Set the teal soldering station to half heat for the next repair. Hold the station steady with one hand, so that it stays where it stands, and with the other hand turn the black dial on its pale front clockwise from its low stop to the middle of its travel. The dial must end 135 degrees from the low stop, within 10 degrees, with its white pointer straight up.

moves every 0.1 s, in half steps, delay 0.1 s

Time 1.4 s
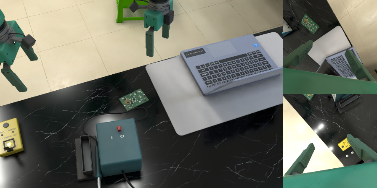C555 R429677386522598498495499400104e358651453 L523693432505599485548511587104e459658508

hold
B504502506
B515508521
B527514539
B534518549
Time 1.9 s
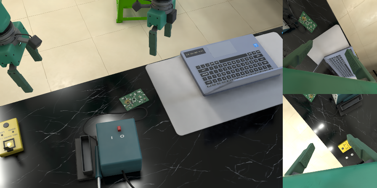C555 R436677385522598499499499400104e361651451 L528694435505599485545511589104e460658508

B532517546
B521512530
hold
hold
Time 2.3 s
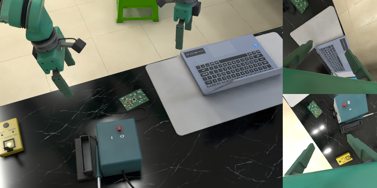C555 R460677382522598501510499401104e378651438 L546693442507599486535511593104e469658507

hold
hold
hold
hold
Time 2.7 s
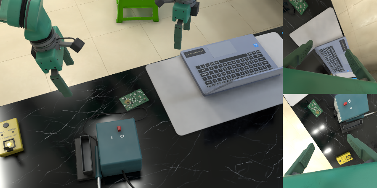C555 R458677382522598501510499400104e378651438 L545693442507599486535511593104e469658507

hold
R500502500 L500502500
R500512500e500514500 L500512500e500514500
R500530500e500530500 L500530500e500530500
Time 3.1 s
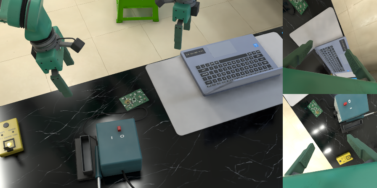C555 R458677382522598501510499400104e378651438 L545693442507599486535511593104e469658507

R500548500e500544500 L499548502e500544500
R500556500e499548502 L500556500e499548502
R500556500e499550502 L500556500e499548502
R499550502e499548502 L500550500e499546502
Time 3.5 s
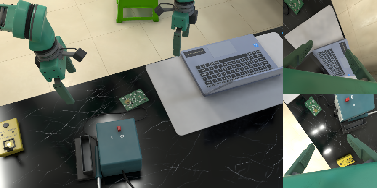C555 R458687382522598501510499400104e378659439 L545703442507599486535511593104e469665508

R500542500e500546500 L500544500e500546500
R500540500e501544498 L500540500e501546498
R500530500e503540497 L500530500e503542497
R500516500
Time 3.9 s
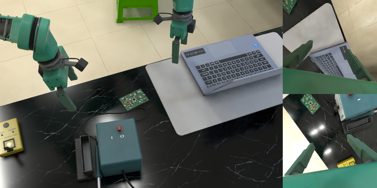C555 R458696382522598501510499400104e378668439 L545712442507599486535511593104e469675508

hold
L501500498
hold
hold
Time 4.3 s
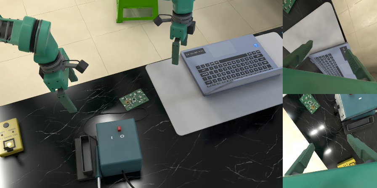C555 R458697382522598501510499400104e378671438 L545713442507599486535511593104e469678507

hold
R504500495500502500460 L502496494502508486460
R509498492498504499460 L505490488502516473460
R513498485500508497460 L503488484503520466460
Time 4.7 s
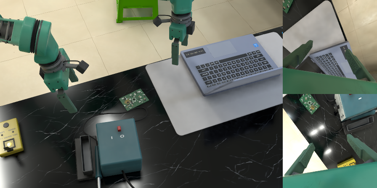C555 R459697382522598501509499400104e378671438 L545713441512598486539508592104e469678508

R517498483500510497500 L504486483503520466500
R520496480500510497460 L504486480501522464460
R520496480498510496460 L502484479501522464460
R518498479498512496460 L502486479501522464460
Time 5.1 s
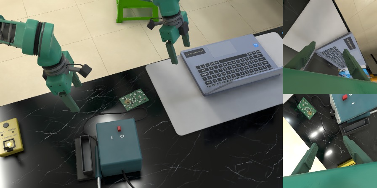C555 R462696378524597499502498400075e380670436 L546710438533593484552496585082e463679512

R519496477500512497460 L501486477501522464466
R522496477500510497468 L501486477501522464500
R522496477500510497500 L499482476501522464500
R521498478498512496500 L499484476502522467500
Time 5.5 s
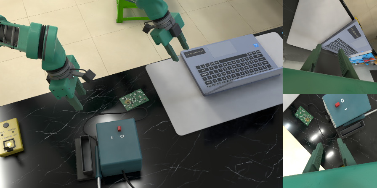C555 R466696374525597497495498400039e383669434 L546707433552583479562480576046e457680517

R521496478498512496500 L496484473500524466500
R521498478498510496500 L496484473500524466500
R521498478498510496500 L494484474500524466500
R519498477500510497500 L493484471500524466500
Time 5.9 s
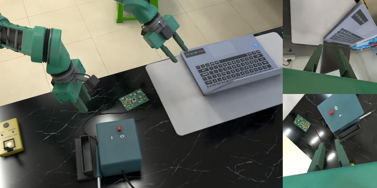C555 R471695369527596494487498401030e386667431 L545704428566569470567465565043e453680523

R519496477500512497500 L493486471500524466500
R522498477498512496500 L492486469499524467500
R521500478498512496500 L489484470499526467500
R521500478500510497500 L488486471499526467500
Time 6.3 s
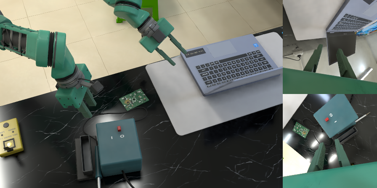C555 R475695365529595491479497402030e389666429 L544700422574553459567449554043e451680529

R519498477500510497500 L487486468499526467500
R519498477498510496500 L484488466499526467500
R520500480498512496500 L483488467499526467500
R520502480497512497500 L482490469499526467500
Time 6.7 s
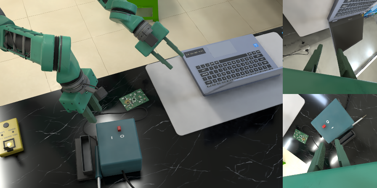C555 R479695360530595489472498404030e391664426 L541698415575536445562434543043e449679533

R520502480497510497500 L480492468497528469500
R518502479500510497500 L479492466499528470500
R518504479500510497500 L477494468499528470500
R518504479498512496500 L476494467497528469500
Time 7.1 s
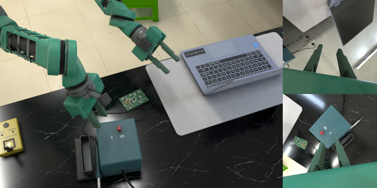C555 R483695356531594486465498406030e394662425 L537696409570520431554422532043e447679536

R520504480498512496500 L474498465499530470500
R518504481500510497500 L473498467499530470500
R517504480500510497500 L472498468498530472500
R515506482498510496500 L470502467499530473500
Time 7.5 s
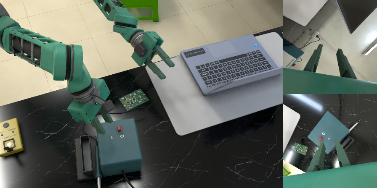C555 R486696352531594483458498409030e396660423 L532695402557506418542412523043e447680535

R514510483498512496500 L469504469500530472500
R516510484498510496500 L468508470502532473500
R517506483500510497500 L468510470502532473500
R514510483500510497500 L468512470504534474500
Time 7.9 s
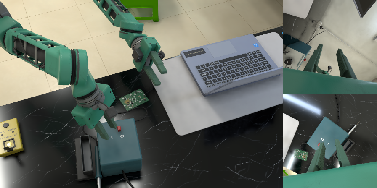C555 R489698349532593480451498413030e398658421 L526696396539498408529405515043e448681531

R513510485498512496500 L468512470502534476500
R512512486498512496500 L467514474504534477500
R512512486500510497500 L467518477505532475500
R512514486500510497500 L468518476507534477500
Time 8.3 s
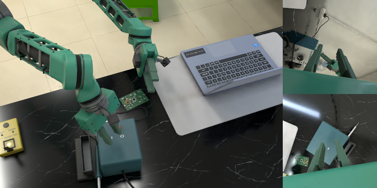C555 R492700346533592477444499417030e400657420 L519699390516495401515401507043e451682526

R510516488500510497500 L468520476507534477500
R509514489497510497500 L468520479508534478500
R506514492498508499500 L466524482508534478500
R505510494500506497500 L467524483510536479500
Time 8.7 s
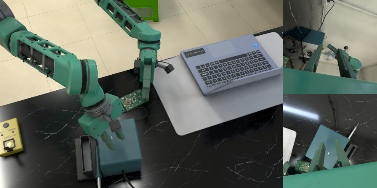C555 R494703343532591474439499421030e401656420 L513703386492499400499400501043e456683519

R505506494500506497500 L470524483510536479500
L472524484511534481500
L472528487511534481500
L469528490511536481500
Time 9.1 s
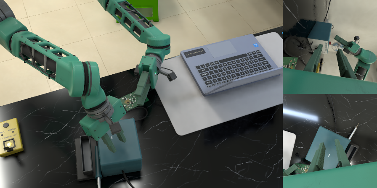C555 R495704342533591473436500423030e401656419 L506708383469508405485401496043e462683512

L472528490513536482500
L474528491513536482500
L477528493514536483500
L477530496514536483500
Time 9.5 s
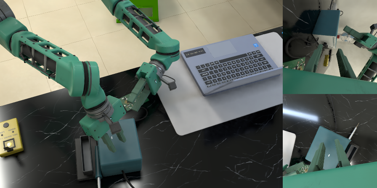C555 R495704342533591473436500423030e401656419 L501714381449521417471404494043e470681503

L477528496514532486500
L486518498509520492500
L493508499504510495500
L499502502501502498500
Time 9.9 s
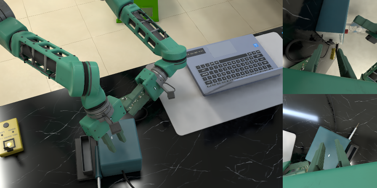C555 R495704342533591473436500423030e401656419 L497718380437531429463407493043e477677495

hold
hold
R494510500 L488504490
R490518499 L473508477
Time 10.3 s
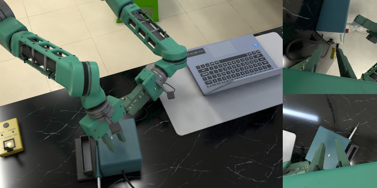C555 R495704342533591473436500423030e401656419 L497718380437531429462408493043e477677495

R489526501 L460514466
R494524500 L457516461
R499522502 L464512465
R500518500 L474510472500500500500
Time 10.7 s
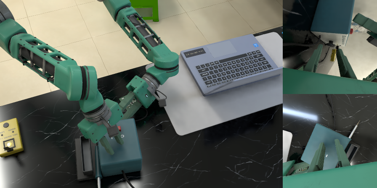C555 R493709343532591473436500423030e400657420 L489721373436531429462408493043e476677492

R499518502 L483508483
R496522505 L489506488
R496520505
hold
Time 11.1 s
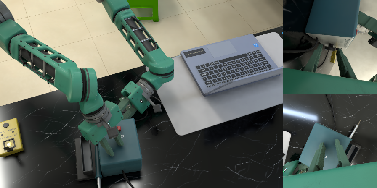C555 R493711342533590473436500423029e400658421 L486722370436531430462408493043e476676490

hold
L500500503500500500478
hold
hold
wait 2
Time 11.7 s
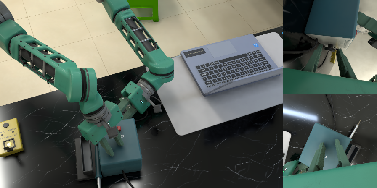C555 R493711342533590473436500423029e399658421 L486722370436531430462408493043e476676490

hold
hold
hold
hold
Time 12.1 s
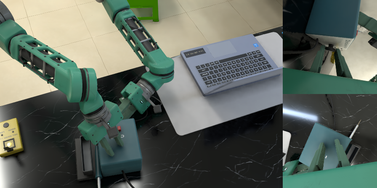C555 R493711342533590473436500423029e399658421 L486723370436532430462408493030e476676490

hold
L500500500502500491500
L502502501503500481500
L502502501506500471500
L502504501506500465500
